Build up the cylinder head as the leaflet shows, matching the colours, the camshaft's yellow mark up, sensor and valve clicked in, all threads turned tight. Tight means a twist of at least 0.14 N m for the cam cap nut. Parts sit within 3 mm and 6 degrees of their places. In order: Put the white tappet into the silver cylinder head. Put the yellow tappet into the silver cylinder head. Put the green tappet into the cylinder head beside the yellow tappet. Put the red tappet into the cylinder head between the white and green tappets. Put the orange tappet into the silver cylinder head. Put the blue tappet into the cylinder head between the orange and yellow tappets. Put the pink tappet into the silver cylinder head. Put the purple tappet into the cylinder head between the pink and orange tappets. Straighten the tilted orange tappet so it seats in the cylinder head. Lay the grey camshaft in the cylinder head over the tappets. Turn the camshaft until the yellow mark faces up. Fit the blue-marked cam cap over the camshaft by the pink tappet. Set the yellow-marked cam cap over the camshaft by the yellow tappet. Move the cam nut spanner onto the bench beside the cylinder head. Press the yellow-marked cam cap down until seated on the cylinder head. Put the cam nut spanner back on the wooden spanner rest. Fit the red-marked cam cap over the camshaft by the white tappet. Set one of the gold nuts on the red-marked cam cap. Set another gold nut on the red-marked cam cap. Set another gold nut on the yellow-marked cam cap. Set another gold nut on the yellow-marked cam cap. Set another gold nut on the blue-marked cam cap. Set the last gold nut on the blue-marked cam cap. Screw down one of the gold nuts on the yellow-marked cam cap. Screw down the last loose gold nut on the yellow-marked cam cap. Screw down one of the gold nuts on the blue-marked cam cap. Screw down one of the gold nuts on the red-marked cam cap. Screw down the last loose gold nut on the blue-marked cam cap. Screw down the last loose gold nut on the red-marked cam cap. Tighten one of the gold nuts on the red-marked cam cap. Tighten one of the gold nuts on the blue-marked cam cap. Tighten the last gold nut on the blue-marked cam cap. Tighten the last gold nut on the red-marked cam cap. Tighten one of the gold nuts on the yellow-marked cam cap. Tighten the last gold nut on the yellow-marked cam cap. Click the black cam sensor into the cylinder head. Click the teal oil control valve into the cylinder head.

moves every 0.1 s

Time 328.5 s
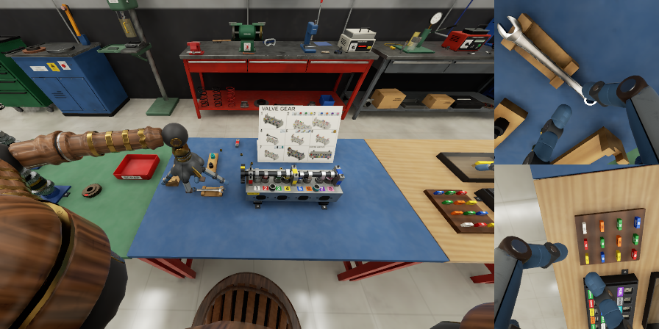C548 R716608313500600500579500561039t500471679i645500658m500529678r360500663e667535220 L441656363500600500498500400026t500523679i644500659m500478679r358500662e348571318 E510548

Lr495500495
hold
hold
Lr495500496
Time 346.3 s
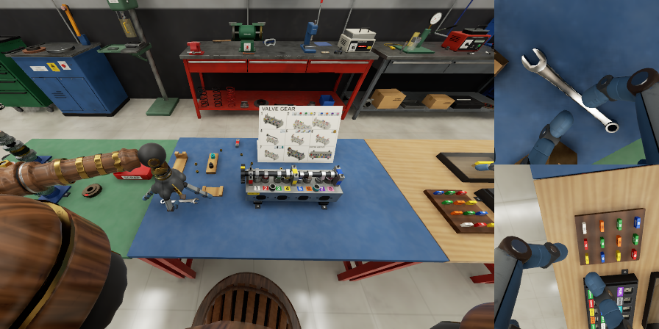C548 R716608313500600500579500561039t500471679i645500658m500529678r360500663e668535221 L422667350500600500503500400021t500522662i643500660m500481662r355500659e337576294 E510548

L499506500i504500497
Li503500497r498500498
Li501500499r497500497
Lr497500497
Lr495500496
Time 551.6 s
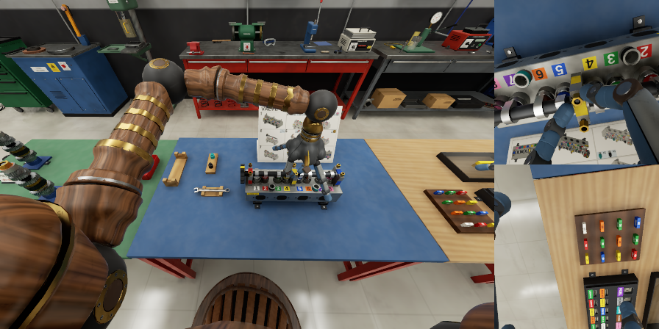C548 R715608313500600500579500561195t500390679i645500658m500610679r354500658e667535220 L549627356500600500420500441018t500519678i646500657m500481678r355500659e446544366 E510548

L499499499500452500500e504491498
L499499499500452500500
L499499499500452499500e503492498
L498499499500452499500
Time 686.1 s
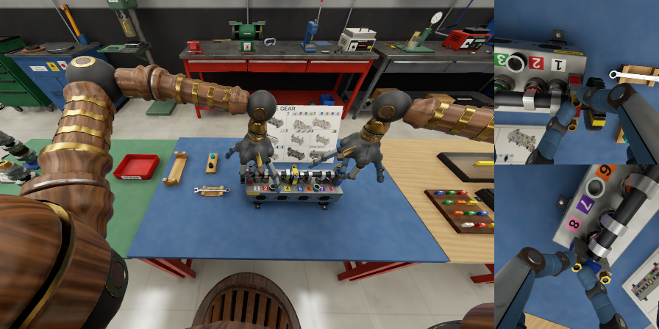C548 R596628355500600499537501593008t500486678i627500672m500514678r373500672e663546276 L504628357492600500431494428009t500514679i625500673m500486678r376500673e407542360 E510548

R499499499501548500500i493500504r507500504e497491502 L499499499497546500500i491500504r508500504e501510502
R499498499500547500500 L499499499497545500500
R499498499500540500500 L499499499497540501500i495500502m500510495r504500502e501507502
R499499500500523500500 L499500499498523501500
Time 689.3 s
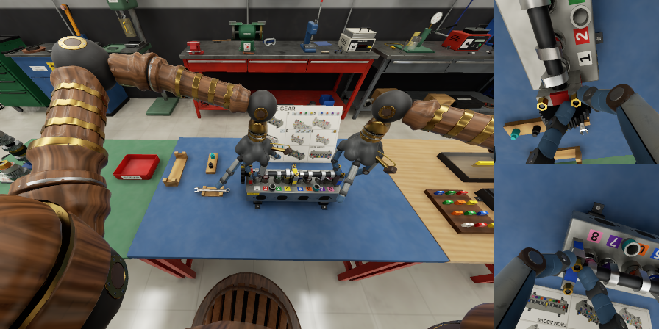C548 R596627355500600500413500550010t500486679i646500658m500516680r354500658e664552276 L504627357491600500556505417011t500515680i643500661m500484680r358500661e409533358 E510548

R498499500500508500500t500504498i498500501m500495497r501500500 L498500499500507500500t500493495i498500501m500512492r501500501
R498499499500518500500t500507496i493500506m500491494r504500504 L499499499499518500500t500491495i494500505m500513493r505500504e500505502
R499499499500532500500t500509495i492500506m500488493r508500506 L499499499497531500500i493500506r508500506
R499499499500543500500i492500506m500490494r508500506e498494502 L499499499496540500500i494500504r508500506e499511503
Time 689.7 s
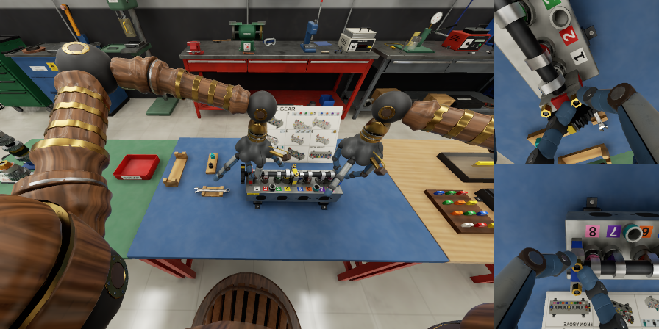C548 R596628355500600500437500577008t500486679i639500663m500515678r360500663e664552276 L504628357491600500524502403009t500514679i635500667m500485679r364500666e408535358 E510548

R498499499500546500500i492500506m499489494r508500506 L499499499496543500500i495500503r508500506
R499498499500546500500i492500505r508500506e498492503 L499499499497544500500i495500503r508500505e499513503
R499498499500546500500i492500505r508500505 L499499499497544500500i493500504r505500503
R499499499500546500500i492500505m500489494r508500505e497492503 L499499499496543500500i492500505e500512503
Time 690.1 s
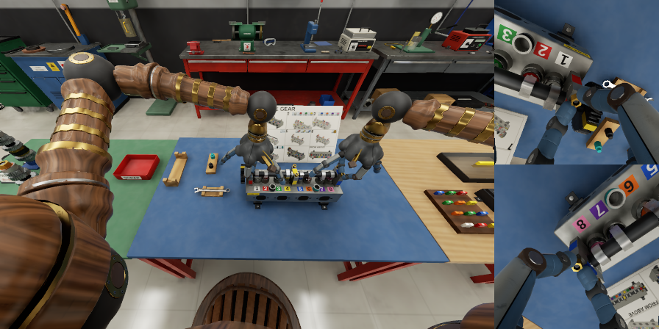C548 R596628355500600500502500600008t500486679i629500669m500514678r370500669e663548276 L504628357491600500459497409009t500514679i627500672m500486679r373500672e407540359 E510548

R499499500500547500500i492500505r508500505 L499499499496544500500i493500504r504500502
R499498500500548500500i492500505r508500505 L499499499496545500500i494500503m500511494r505500503e500510502
R499499499500547500500i491500504r509500505e497491502 L499499499496545500500
R499499499500546500500i492500504 L499499498496545500500i497500501r504500502
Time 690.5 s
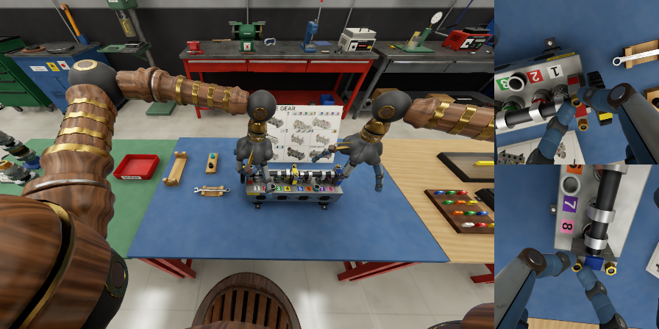C548 R596628355500600499567501574008t500486679i619500675m500514678r380500675e662544276 L504627357492600500411493456009t500514679i620500675m500486679r377500674e406544360 E510548

R499498499500540500500 L499499498497540500500i497500501e501509502
R499499500501523500500t500509495r503500501 L499499499499523501500i496500501
Li497500501r502500501
L499499499500500500500
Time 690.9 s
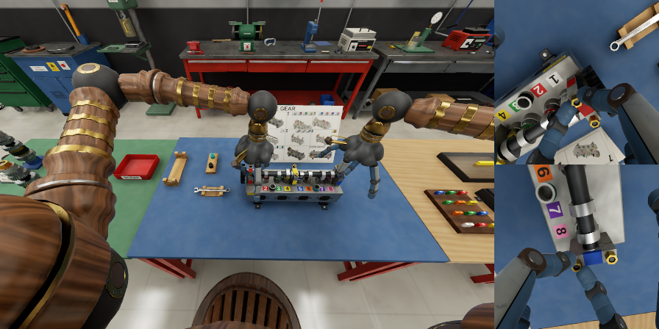C548 R596628355500600500586500551008t500486679i616500677m499514678r384500677e662542276 L504627357491600500402491484008t500514679i616500677m500486679r380500675e407546361 E510548

L499499499
R499498499t500506497m500493497r501500500 L499499499500499500500t500494497m500507496
R499498499500496499500t500501499m500498499r500500501 L499498499500496500500t500499499m500502499r499500500
R499498499500489499500t500499500m500501500r499500500 L499498499501490500500t500501500m500499500
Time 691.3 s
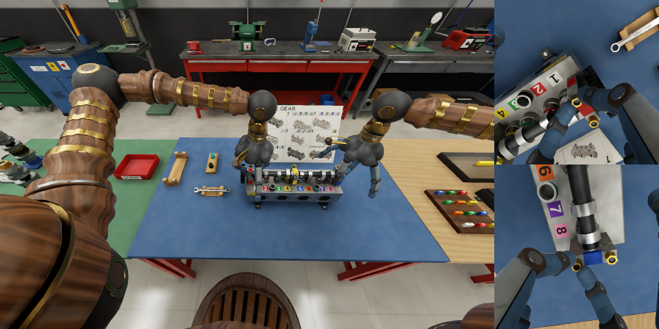C548 R596627355500600500584500555010t500485679i616500677m499515679r383500677e662542276 L504627357491600500403491479010t500515679i616500677m500485679r380500676e406546361 E510548

R499497499500479500500t500499500 L499498499502479500500t500501500m500499500
R499497499500470500500t500498500m500502500e500506502 L499498499503469500500t500502500m500498500e501493500
R499499499500465500500t500498499m500503499 L499498499504460500500t500503500m500498500
R499499499500462500500t500498499e500508504 L499499499504455500500t500503500m500497500e502491499
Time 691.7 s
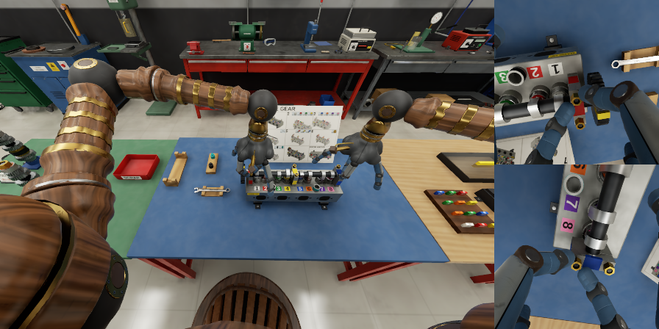C548 R596627355500600500550500587014t500483679i616500677m499517678r383500677e663544276 L504627357491600500426494434015t500517679i616500677m500483679r379500676e407543360 E510548

R499499499500461500500t500498500i502500499m500501500r498500499 L499500499504453499500i509500496r493500496
R499499499500461500500t500498500i516500492m501501501r485500492 L499500499504452499500i518500491r486500491e501490498
R499500499500461500500i517500491m501501501r480500488 L498500499504452500500i520500488r484500489
R499499499500462499500i520500487r480500486e499506504 L499499499504453500500i516500489r485500489e503489498
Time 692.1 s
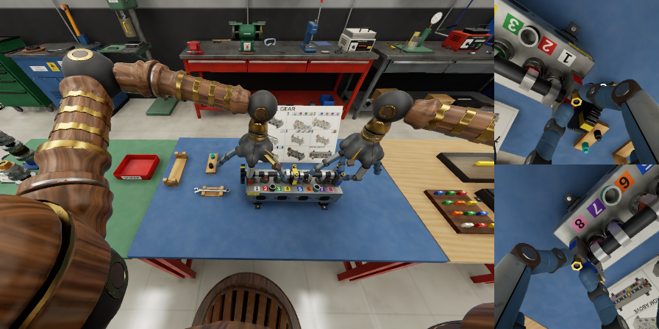C548 R596627355499600500492500600018t500481679i630500670m500519679r368500668e663549276 L504627357491600500489499401018t500519679i634500667m500481679r366500667e408539359 E510548

R499499499500461499500i513500490r487500490 L499500499504453499500i512500491r488500491
R498499499500458500500i512500490r490500492e499507504 L498500499504454499500i509500493r491500493e502489497
R498500499500456500500i508500493r493500495 L498500499503461500500i506500495
R499500499500455500500e500507503 L499500499502479500500r498500498
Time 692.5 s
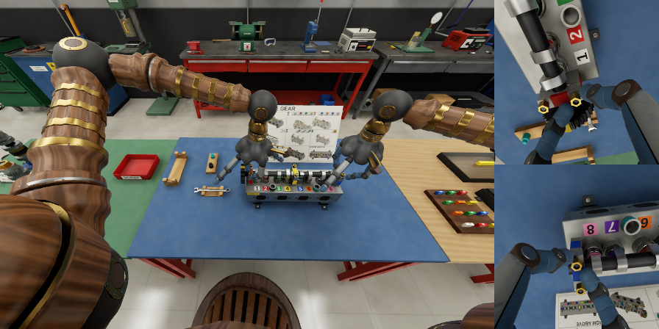C548 R596627355500600500434500575018t500481679i644500659m500519679r355500658e664551276 L504627357491600500548504413018t500519679i644500660m500481679r355500659e409533358 E510548

R499500500500462500500i503500498 Li502500498
R499500500500480500500 Lr498500498
Li503500497
R499499499501500499500
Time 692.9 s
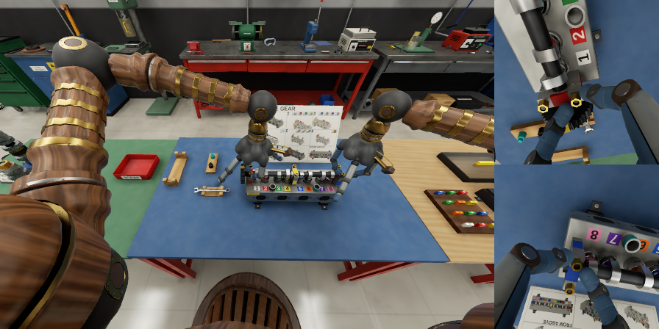C548 R596628355500600500416500555018t500481679i646500657m500519679r354500658e664553276 L504628357491600500549504413018t500519679i644500660m500481679r356500660e409533358 E510548

hold
hold
R499499499500497500500t500504500m500496500 L499499499500496500500t500495500i502500498m500505500r498500498
R498499498500494500500 L499499499501492500500t500494500
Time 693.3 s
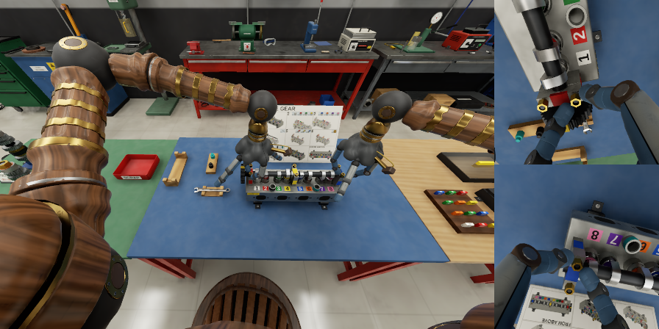C548 R596628355500600500414500552015t500483679i646500657m500517679r354500658e664553276 L504627357491600500553505415014t500516679i643500660m500483679r356500660e409533358 E510548

R498499498500495500500t500505500m500495500 L499499499501494500500t500494500m500506500
Rt500505500m500495500 Lt500498499m500502499
R499499499500506500500t500501500m500499500 L499500499499505500500t500496497i502500498m500507496r498500498
R499499499500515500500t500503498i498500502m500494497r501500501 L498500500499514500500t500493495i499500501m500512493r502500501
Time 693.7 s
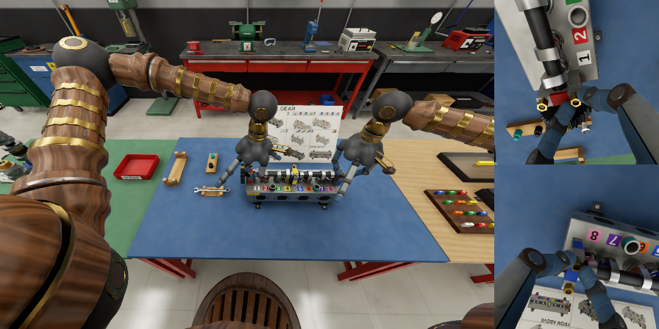C548 R596627355500600500417500555011t500485680i646500657m500515680r354500658e664553276 L504627357491600500551505414010t500514679i642500661m500484679r358500661e409533358 E510548

R499499500500528500500t500506495i495500505m500490493r504500504e498495503 L499499500498528500500t500491495i495500504m500514492r506500505e498508502
R499499499500540500500t500508495i493500506m500488492r508500507 L499499499497538500500i492500506r508500506
R499499499500545500500t500507496i492500507r509500507e498492503 L499499499496543500500i492500506r506500505e498512503
R499498499500546500500i492500506m499488494r508500506 L499499499496544500500i492500506r504500503
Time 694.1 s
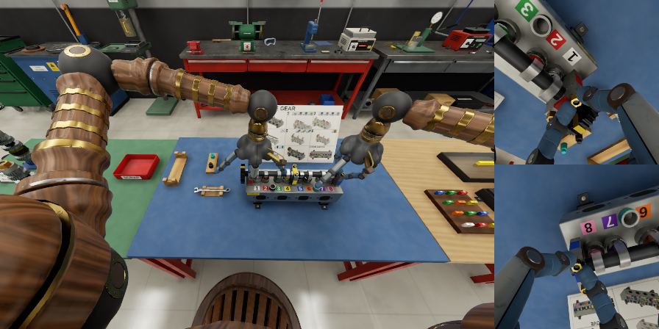C548 R596628355500600500462500592008t500486678i638500664m501514678r363500665e664550276 L504627357491600500495500400009t500514679i634500668m500486679r368500669e408537359 E510548

R499498499500547500500t500507496i492500506r508500506e498492503 L499499499496543500500i492500505r502500501e499512503
R499498499500547500500i492500506r508500505 L499499499496543500500
R499498499500546500500i492500505r508500505e498493503 L499499499496544500500e499511502
R499498499500547500500 L499499499497545500500i496500502m500511494r504500502
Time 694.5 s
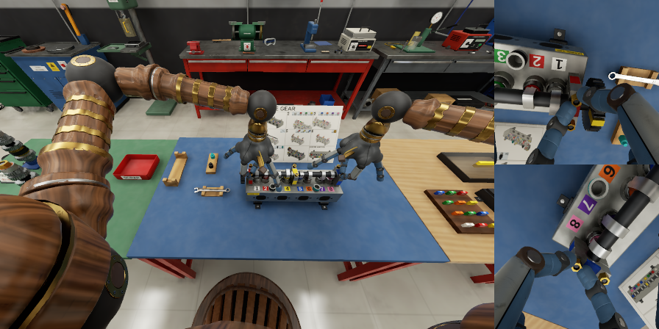C548 R596628355500600500532500595008t500486678i628500671m501514679r372500671e663547276 L504627357491600500435494425008t500514679i626500672m500486678r371500670e407542360 E510548

R499498499500548500500i498500501r507500504e497491502 L499499498497545500500i494500503r506500503e500511503
R499498499500547500500i496500502m498488493r507500504 L499499498496545500500
R499498498500544500500i495500503e497492502 L499499499496543500500i495500503r506500503e501509502
R499498498500528500500 L499499499498528500500i495500502m501511494r506500503
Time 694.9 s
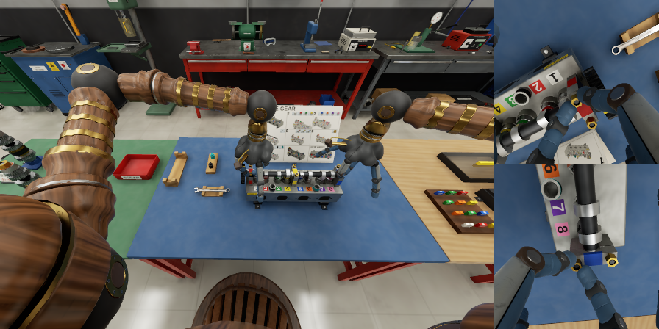C548 R596628355500600500584500554008t500486678i624500674m500514679r379500675e662542276 L504628357492600500402492479008t500514679i620500675m500486678r378500674e406546360 E510548

R499498499500510500500i496500502r503500501 L499498499499510500500
Lr505500502
L499499499500500500500i498500501
Ri498500501r503500501
hold
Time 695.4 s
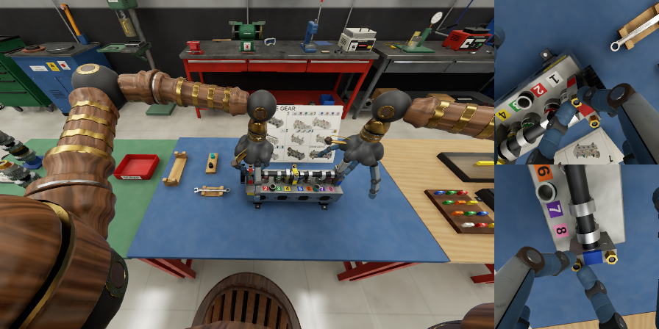C548 R596628355500600499586500551008t500486678i620500676m500514679r383500677e662542276 L504627357492600500402492484008t500514679i616500677m500486678r384500677e406547360 E510548

hold
hold
R499497498
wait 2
R498497498501497500500t500506497i499500500m499491495 L499498498501497500500t500493496m500509495
R498497498501492500500t500502499m499496498 L499498498501492500500t500497498m500503498
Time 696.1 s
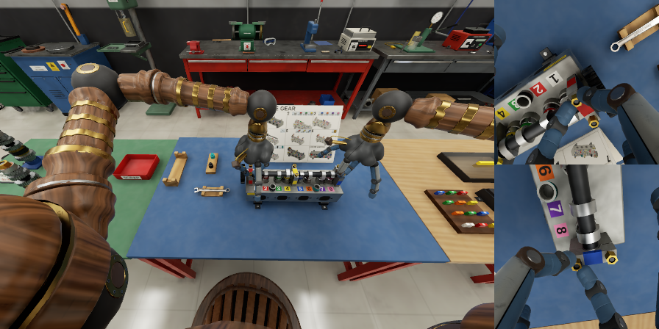C548 R596627355500600500584500554009t500486678i618500676m500514679r384500677e662542275 L504627357491600500402492480009t500514679i615500677m500486679r384500677e406546360 E510548

R499496498500481500500t500499500i501500500m500501500 L499498498502482500500t500501500m500499500
R499496499500471500500t500499500i501500500e499505504 L499497499503471500500m500499500e502494500
R498498499500466500500t500498500m500501499e499506505 L499498499503461500500t500502500m500499500
R499499499500463500500t500497500m500502499 L499499500503455500500t500503500m500498500e502491499
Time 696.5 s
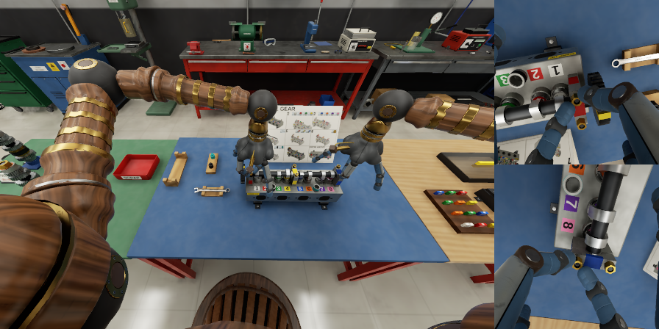C548 R596627355500600500552500585013t500484678i619500676m499516679r384500677e663544276 L504627357491600500423493436012t500516679i615500677m500484679r384500677e407544360 E510548

R499500499500461500500m501502500 L499500500504453500500t500503500m500497500
R499500500500461499500m501502500e500508504 L499500499504453500500m500497499e501490498
R498499500500461499500 L498500499504452499500t500502500i511500494m500498500r489500494
R498498499500462500500i505500497r495500497 L498499499505452499500i517500491r481500489e501488497
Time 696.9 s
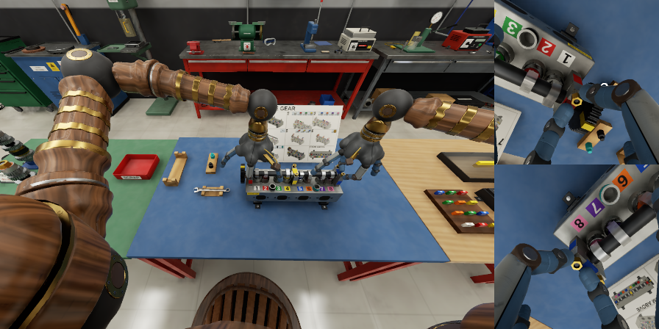C548 R596626355500600500495500600017t500482678i619500676m500518679r384500677e663547276 L504627357491600500485499401018t500519679i620500675m500481678r379500674e407539359 E510548

R499499499500461500500i514500491m500501500r484500491 L498500499504453500500i517500490r480500488
R500500499500459500500t500499500i516500490r479500488e500507503 L499500499504454500500i516500489r482500488
R499501499500456500500i516500489r481500488 L500500499504458499500i514500489r488500491
R498500499500455499500i514500490r487500491e499507505 L499500499502476499500i511500491r492500494
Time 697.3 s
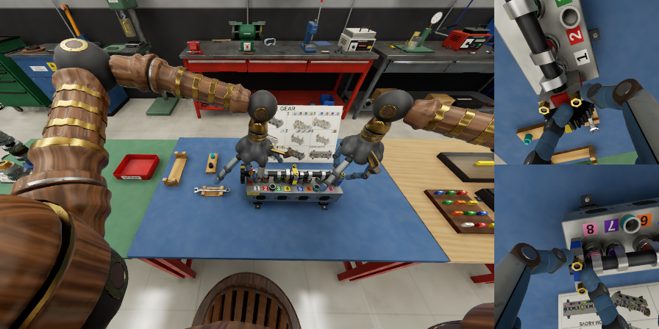C548 R596627355499600500436500577018t500481678i637500665m500519679r362500664e664551276 L504627357491600500547504412019t500520679i640500662m500480679r358500660e408534358 E510548

R498500499500459499500i510500492r491500493 L498500499500493500500i507500494
R498499499500476500500i506500495r494500495 L498499500500499500500r498500498
Ri503500497 L499499499
R500499499r498500498 Lr499500499
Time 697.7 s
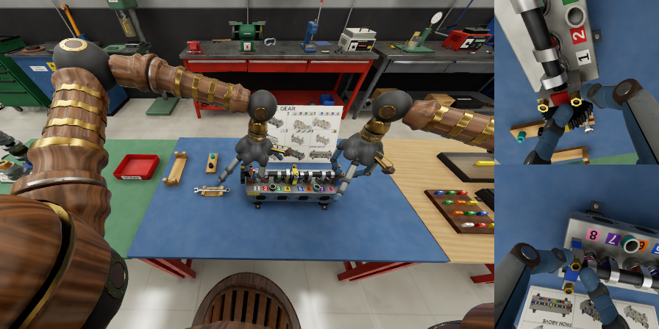C548 R596627355500600500416500555018t500481678i645500658m500519679r355500658e664553276 L504627357491600500550504413019t500520679i645500658m500480679r357500661e408534358 E510548

Li501500500
Lr497500497
Lr497500497
Lr497500497
R499500500 Lr495500496
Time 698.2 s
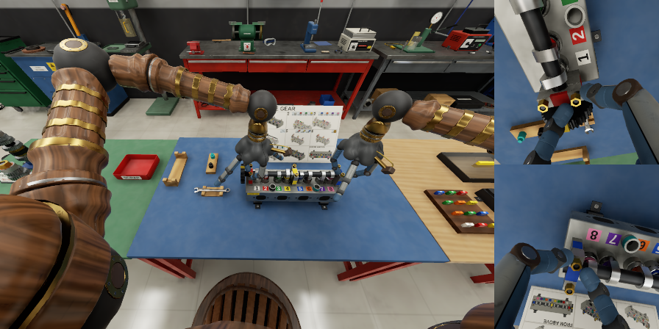C548 R596627355500600500417500555018t500481678i646500658m500519679r354500658e664553276 L504627357491600500549504413019t500520679i646500657m500480679r357500661e408534358 E510548

hold
Lr498500498
hold
R499499499501499500500 Lt500499500
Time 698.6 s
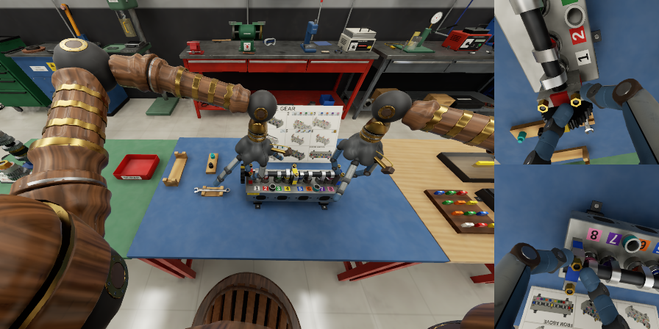C548 R596628355500600500417500555018t500481678i646500658m500519679r354500658e664554276 L504627357491600500549504413019t500520679i646500658m500480679r354500657e408534358 E510548

R499499499501497500500t500504500m500495500 L499500499500498500500t500494500m500505500
R498499498500495500500 L499500499501494500500e502497500
R498499498500495500500t500504500m500495500 L499500500501493500500t500494500m500505500
R499499499500496499500t500504500m500495500 Lt500498499m500502499
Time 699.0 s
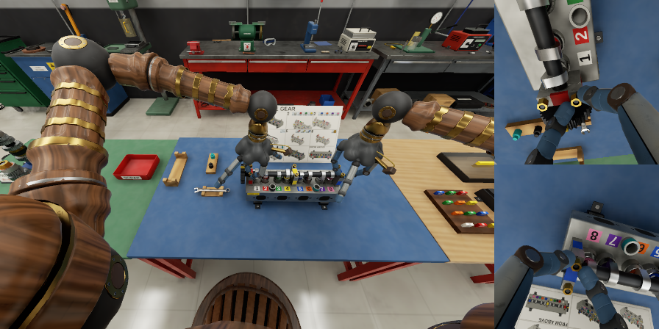C548 R596628355500600500413499550011t500484679i646500658m500515679r354500658e664554276 L504628357491600500555505417012t500515680i646500658m500484680r354500658e409533358 E510548

R499499499500502499500t500501500m500498499e498498504 L498499499500502500500t500496497i499500501m500506497r502500501
R498499499500510500500t500503498i497500502m500493496r502500502e498496503 L498499499499509500500t500493495i496500504m500510494r506500505
R499499499500523500500t500506496i493500506m500489493r507500506 L499499499498522500500t500491495i491500507m500512493r508500506
R499499499500537500500t500507495i492500506m500488492r508500506e498496502 L499499499497535500500i491500507r508500506e498511503
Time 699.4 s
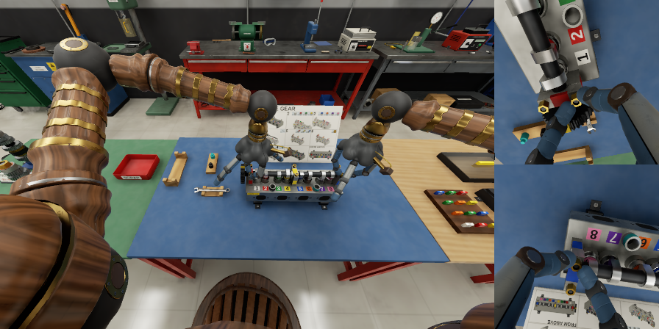C548 R596628355500600500423500564009t500486678i643500660m501514679r356500660e664552276 L504628357491600500541504409009t500514679i642500661m500485679r359500662e409534358 E510548

R499498499500544500500t500507496i492500506m499487493r508500506 L499499499497542500500i492500506r508500506
R499498499500546500500i492500506r508500506e498493502 L499499499496543500500i492500506r508500505e498511503
R499498499500546500500i492500505r508500505 L499499499496543500500i492500505r508500505
R499498499500546500500i492500505r508500505e499493501 L499499499496544500500i492500505r508500505
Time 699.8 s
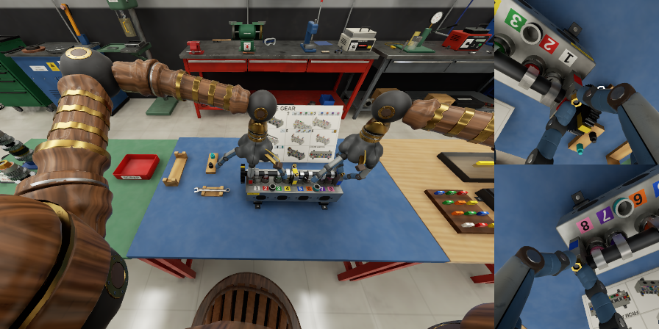C548 R596627355500600500481500598009t500486678i633500667m501514679r367500667e663549276 L504627357491600500478498403009t500514679i631500669m500485678r369500668e407539359 E510548

R499499499500546500500i492500505r508500505 L499499499496544500500i492500505r508500505
R499498499500547500500i492500504r508500505e498492502 L499499499497544500500i492500505r507500504e500509502
R499498498500548500500i493500504r508500505 L499499499497545500500i493500504r508500504
R499498498500548500500i493500504r509500504e498490501 L499498498496545500500t500491495m499510495r507500504
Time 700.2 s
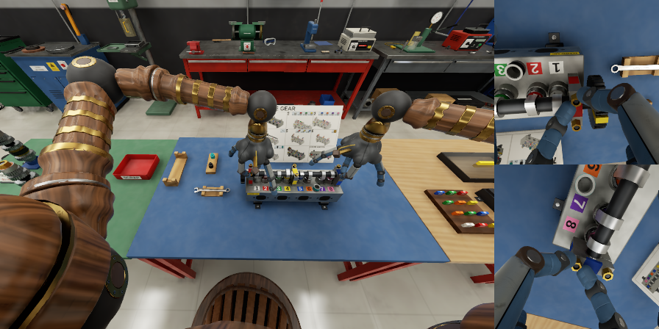C548 R596628355500600500550500586008t500486678i623500673m501514679r376500673e663546276 L504628357491600500421493439009t500514679i622500675m501486678r378500673e407543360 E510548

R499498499500547500500r508500504 L499499499496545500500
R499498499500535500500i494500503 L499499499497535500500i498500501m500510495r504500502e502508502
R499498498500516500500 L499499499499517500500
hold
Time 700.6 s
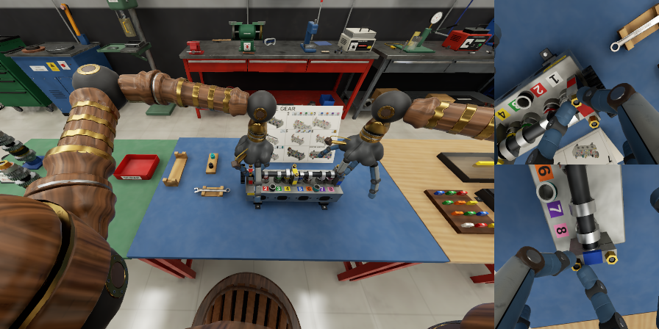C548 R596628355500600499586500551008t500486678i617500676m501514679r384500677e662543276 L504628357492600500402492484008t500514679i619500676m500485678r384500677e406547360 E510548

R498498499501500500500
R498498499
hold
R499498499500498500500t500504498m499494496 L499499499500498500500t500496498m500505498
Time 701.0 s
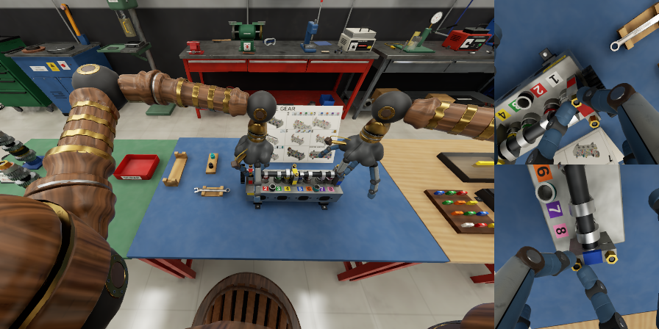C548 R596628355500600500586500551008t500486678i616500676m501514679r384500677e662543276 L504628357492600500402492483008t500514679i619500676m500485678r384500677e406547360 E510548

R499498499500495500500t500499500m501500500 L499498499500495500500t500499500m500501500
R499497499500487500500m500501500 L499498499501487500500t500501500m500499500
R499497498500476500500t500498500m500501500e499504503 L499498499502476500500t500502499m500498499e502495500
R499498499500468500500t500498500m500502500 L499498499503466500500t500502499m500498499
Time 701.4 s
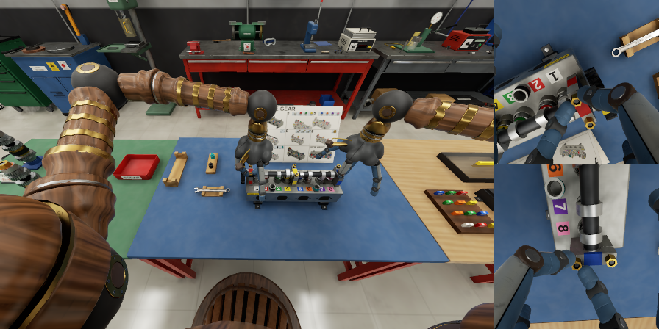C548 R596627355500600500574500568012t500484678i616500676m501516679r384500677e663544276 L504627357491600500407492463012t500515679i619500676m500484679r384500677e407545360 E510548

R499499499500464500500t500497500m500503500 L499499499504458500500t500503500m500497500e502492499
R499499499500462500500t500499500 L499500499504454500500t500503500i506500497m500498500r493500497
R498499499500461500500e499507504 L499499499504453500500i515500491r484500491e502488498
R498499499500461499500i510500495m500502500r490500495 L499499499504453499500i520500487m500499500r483500490
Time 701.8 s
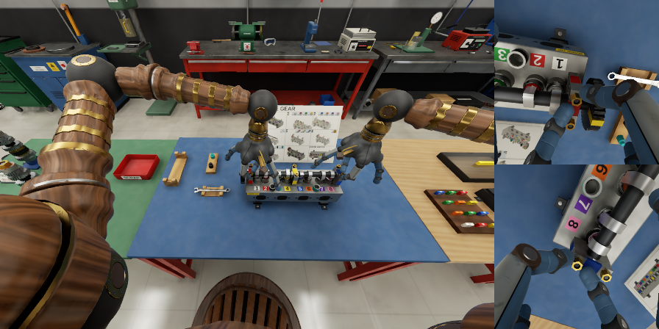C548 R596627355499600500525500597017t500482678i616500676m501518679r384500677e663547276 L504627357491600500451496413017t500519679i625500673m500482678r378500674e407540360 E510548

R499499499500461499500t500499500i516500491r481500490 L498499499504452499500i518500487r484500490e502491498
R499499500500461500500i517500490r480500488 L498500499504452500500i513500490r487500491
R499499500500460500500i515500490r484500489e500508503 L499501499504453500500r490500493e504489498
R499500499500458500500i511500492r489500491 L500501499504454500500i504500496r492500493
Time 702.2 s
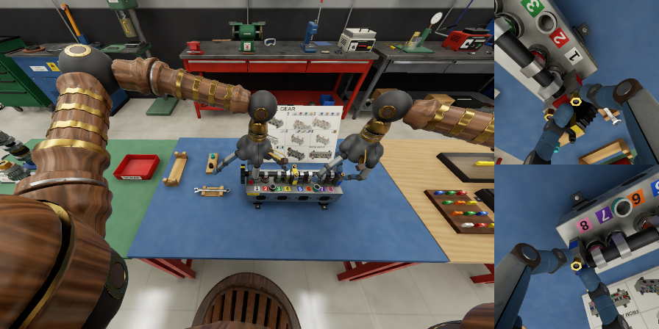C548 R596627355500600500466500594019t500481678i634500666m501520679r364500666e664550276 L504628357491600500521502402018t500519678i644500659m500481678r360500662e408535359 E510548

R499500499500456500500i509500494r491500493e500507503 L499499499503467500500
R499500499500455500500i506500496m499500499r494500495 L498499499502486499500r497500497
R498500499501466499500i505500496 L498500499501497499500
R498500499501485499500i503500497
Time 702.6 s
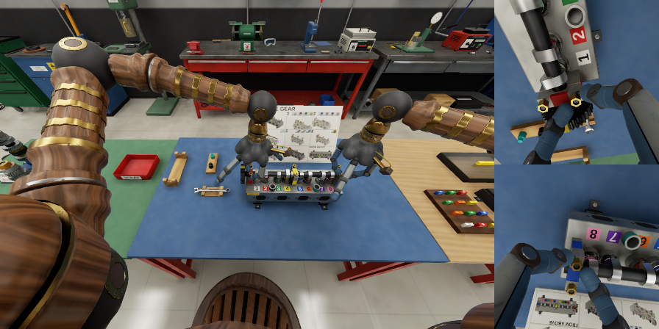C548 R596628355500600500418500557019t500481678i643500660m500519679r356500659e664554276 L504628357491600500550505413018t500519678i645500658m500481678r355500658e408533358 E510548

R499499499r498500498 Li501500500r499500500
hold
L499499499
R499499499500498500500t500504500m500496500 L499499499500498500500t500496500m500504500
